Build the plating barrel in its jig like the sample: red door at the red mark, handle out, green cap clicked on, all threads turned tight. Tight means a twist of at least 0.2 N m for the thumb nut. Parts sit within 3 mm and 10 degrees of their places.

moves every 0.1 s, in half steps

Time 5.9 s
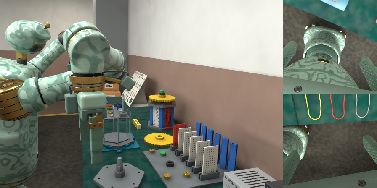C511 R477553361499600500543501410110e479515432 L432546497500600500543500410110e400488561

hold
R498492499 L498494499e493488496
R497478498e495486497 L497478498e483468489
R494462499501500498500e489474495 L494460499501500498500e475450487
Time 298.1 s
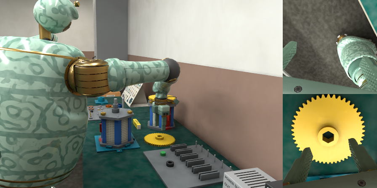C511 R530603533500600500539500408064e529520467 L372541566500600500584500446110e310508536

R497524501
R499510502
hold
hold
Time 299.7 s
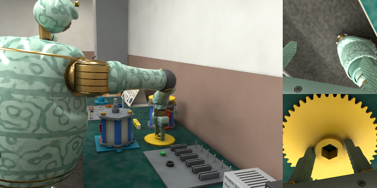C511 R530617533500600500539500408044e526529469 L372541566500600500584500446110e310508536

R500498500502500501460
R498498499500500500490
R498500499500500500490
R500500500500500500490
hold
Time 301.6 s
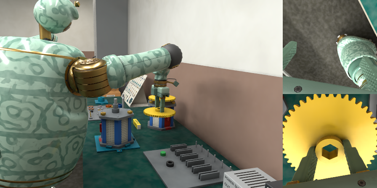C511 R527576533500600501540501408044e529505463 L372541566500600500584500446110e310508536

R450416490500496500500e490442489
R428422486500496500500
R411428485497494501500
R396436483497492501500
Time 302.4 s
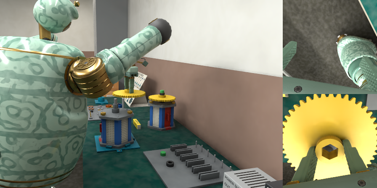C511 R485552527500600501548501412044e519483464 L372542566500600500584500446110e310508536

R389494481499494502500
R424506486500496500500
R465514492
R489512498
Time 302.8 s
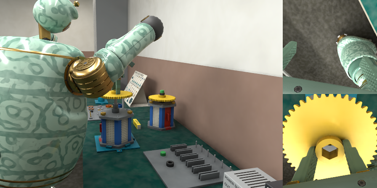C511 R471554525500600501550501414044e512480468 L372542566500600500584500446110e310508536

hold
R498498499
hold
hold
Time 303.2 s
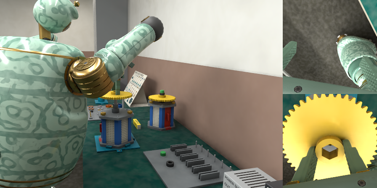C511 R471554525500600501550501414044e512480468 L372541566500600500584500446110e310508536

R499506497
R499514497499500502500
R499520497
R499522497
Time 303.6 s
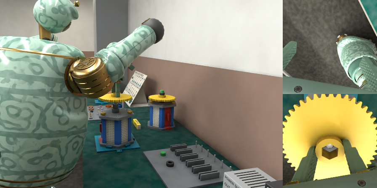C511 R471558525499600501550501414044e512482469 L372542566500600500584500446110e310508536

R498524499
R500524500
R501524498
R501522498
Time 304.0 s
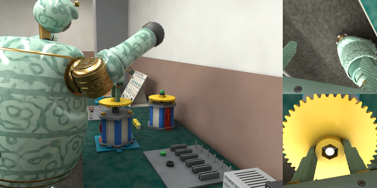C511 R471564525499600501550501413044e513485471 L372542566500600500584500446110e310508536

R499522497
R498524499
R498524499
R501518498
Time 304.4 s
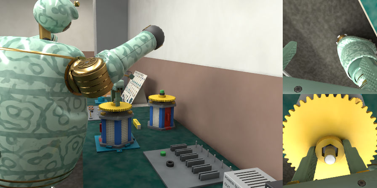C511 R471569525499600501550501414044e513488472 L372542566500600500584500446110e310508536

R501508498
hold
hold
R498500499500500500513
hold
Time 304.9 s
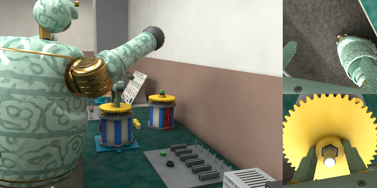C511 R471570525499600501550501413055e513489473 L372541566500600500584500446110e310508536

hold
hold
R501492498
R501480498
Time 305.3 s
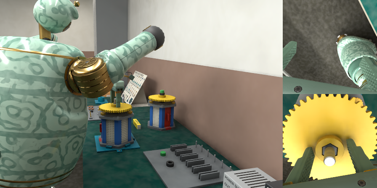C511 R471569525499600501550501413057e513488473 L372542566500600500584500446110e310508536

R502462497
R506442494
R520440479500500500491
R543454456
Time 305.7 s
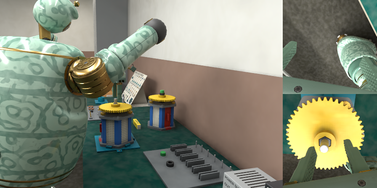C511 R474558521499600501550502414048e515482467 L372542566500600500584500446110e310508536

R568482436498502499500
R583512422497504501500
R585536419499504502500
R584554420500504500500
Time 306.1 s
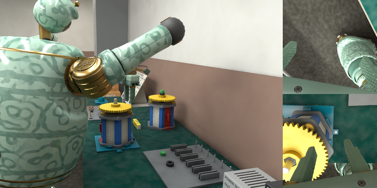C511 R492561505498600501548502412048e529483450 L372542566500600500584500446110e310508536

R583568422
R581574423498504499500
R578576423e549572413
R577576425498502499500e544588405 Le502500501
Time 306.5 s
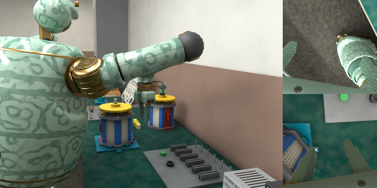C511 R509578489499600501546502411048e541496431 L372542566500600500584500446110e310508536

R577578425498504499500e530592401
R577578425e517586400
R578576426499502497500e504570402
R580576425501504498500
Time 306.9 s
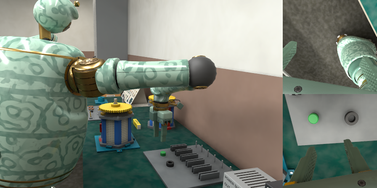C511 R527595472499600501544501410048e545514409 L372541566500600500584500446110e310508536

R567572433
R548564452
R528544473e495520478
R512518488e497514493
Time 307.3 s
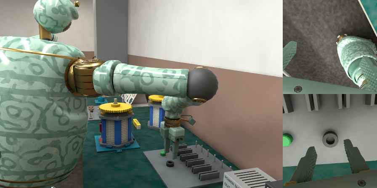C511 R536607463499600500543501410048e543521398 L372541566500600500584500446110e310508536

hold
hold
hold
R497512501
R497524501499500497500
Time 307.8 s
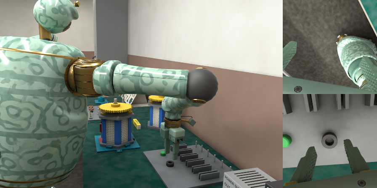C511 R536608463500600500543500410048e543522398 L372541566500600500584500446110e310508536

R498530499
R500534500
R500532500
R498526499
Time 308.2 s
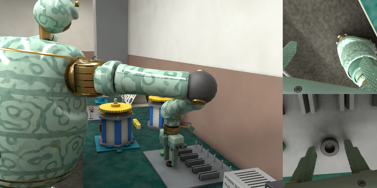C511 R536614463501600500543499410048e544524402 L372541566500600500584500446110e310508536

R498514499
hold
hold
R500498500500500500479
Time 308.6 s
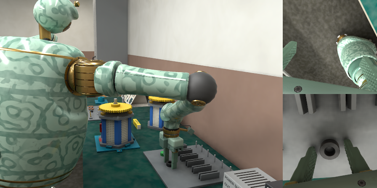C511 R536617463501600500543499410048e544525402 L372541566500600500584500446110e310508536

hold
hold
hold
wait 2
R500480500
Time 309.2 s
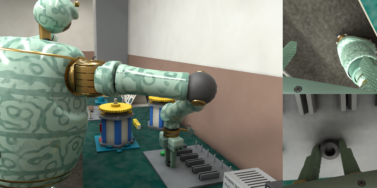C511 R536616463501600500543499410031e544525402 L372542566500600500584500446110e310508536

R496458502
R478438520
R458426538
R440420555498498499500
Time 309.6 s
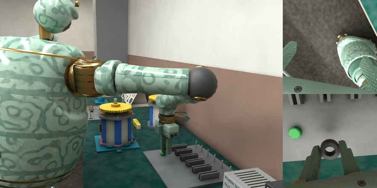C511 R529602469501600500543500410031e544521403 L372541566500600500584500446110e310508536

R431422566e510462575
R429424566499498502500e504454589
R427424568499498502500
R427422568499496502500
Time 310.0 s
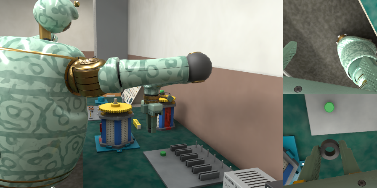C511 R514585484501600500544499410031e545512421 L372541566500600500584500446110e310508536

R426422567
R427424565502498501500
R427426568502498501500
R426428570502496501500
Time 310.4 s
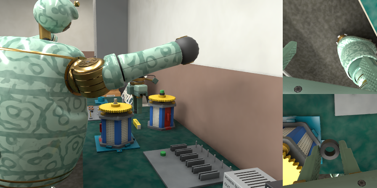C511 R497568500501600500546500411031e539499441 L372541566500600500584500446110e310508536

R424432570
R422440574501498503500
R419450574501496503500
R419464574
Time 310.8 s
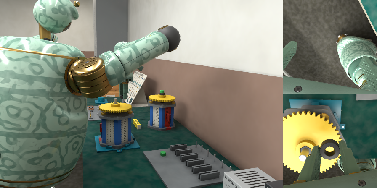C511 R480556516500600500549500413031e526489459 L372541566500600500584500446110e310508536

R426482570
R451502545502498501500
R478514520
R497512505
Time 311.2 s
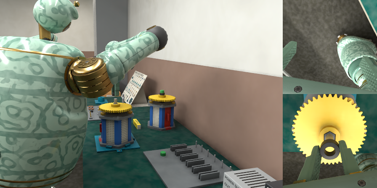C511 R471556525499600500549500413031e516489470 L372542566500600500584500446110e310508536

hold
hold
hold
R500504500501500498500
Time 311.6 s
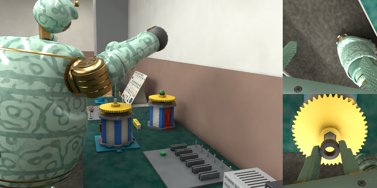C511 R471556525499600500549501413031e516489470 L372542566500600500584500446110e310508536

R500510500
R500514500
R501516498
R501518498
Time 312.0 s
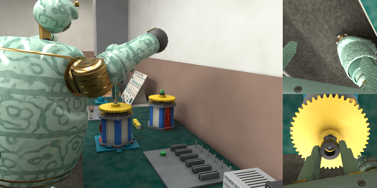C511 R471560525500600501549501413032e517491471 L372542566500600500584500446110e310508536

R500520500
R500520500
R500520500
R500520500
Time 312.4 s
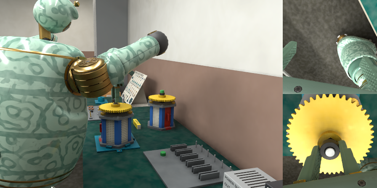C511 R471565525500600501549501413031e517493472 L372541566500600500584500446110e310508536

R500516500
R500510500498500499500
hold
hold
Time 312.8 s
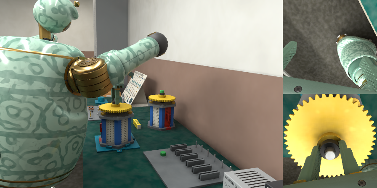C511 R471566525500600500549500413032e517494473 L372541566500600500584500446110e310508536

R500502500500500500512
hold
hold
hold
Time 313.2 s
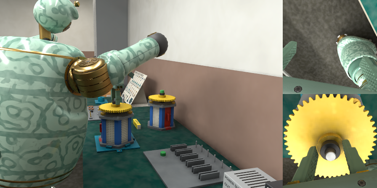C511 R471567525500600500549500413044e517494473 L372542566500600500584500446110e310508536

R499488497
R501470498
R512456491
R533448478
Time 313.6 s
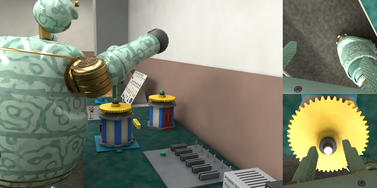C511 R473560524500600500549500413044e517491471 L372542566500600500584500446110e310508536

R560462460500502500497
R591494441500504500500
R603528432500504500500
R603554432500504500500e573548411
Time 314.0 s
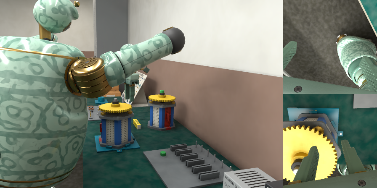C511 R492561511500600501547501412041e530491455 L372541566500600500584500446110e310508536

R595574437500504500500e567566419
R588588441500504500500e551570426
R582594443500504500500e539568430
R581598444e530562429
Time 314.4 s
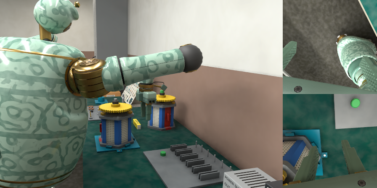C511 R512581498500600501545501410041e542506437 L372542566500600500584500446110e310508536

R579600445500502500500e521562435
R578600447500504500500
R569594453
R552578466501502498500
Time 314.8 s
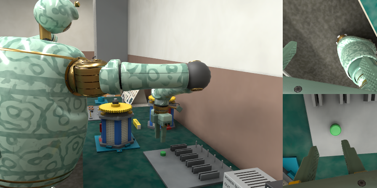C511 R528602487500600501543501410041e546519424 L372541566500600500584500446110e310508536

R530554478
hold
R503504499
hold
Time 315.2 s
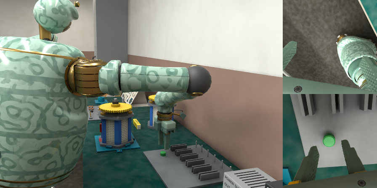C511 R530607485500600501543501410041e546522421 L372541566500600500584500446110e310508536

hold
R497510501
R499522502500502500500
R499530502
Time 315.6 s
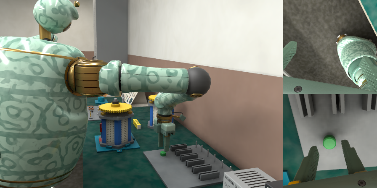C511 R530609485500600501542501409041e546523422 L372541566500600500584500446110e310508536

R499532502498500499500
R500532500
R500526500500500500500
R500514500
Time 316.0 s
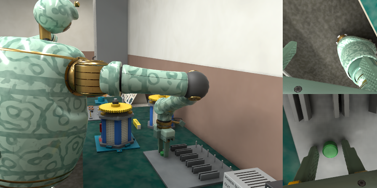C511 R530617486501600500542500409041e545526425 L372541566500600500584500446110e310508536

hold
hold
R499498497500500500460
hold
hold
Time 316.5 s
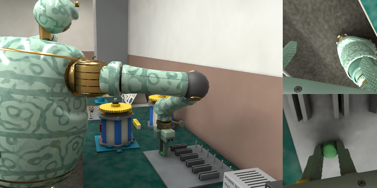C511 R530617485501600500542500409024e545527425 L372541566500600500584500446110e310508536

R500500500
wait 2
R497478501
R493454503
R477430514
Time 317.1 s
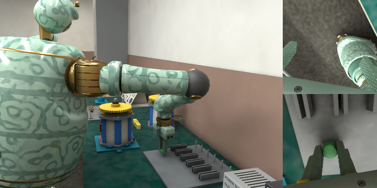C511 R530612486501600500542500409024e546525424 L372542566500600500584500446110e310508536

R458414526
R444404538499498502500
R436404543497496501500e490442550
R430404544
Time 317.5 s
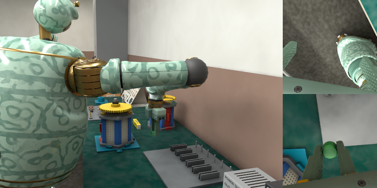C511 R519592494500600500543500410024e545515431 L372541566500600500584500447110e310508536

R428404545500498500500
R428408545500496500500
R429412546
R425416550500496500500
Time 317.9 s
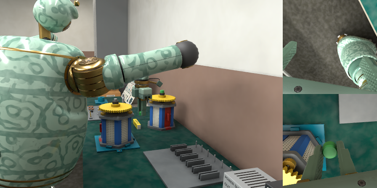C511 R503572504500600500545500411024e539501444 L372542566500600500584500446110e310507536

R419424551
R411434556502496501500
R410446558501496503500
R409462559501496503500
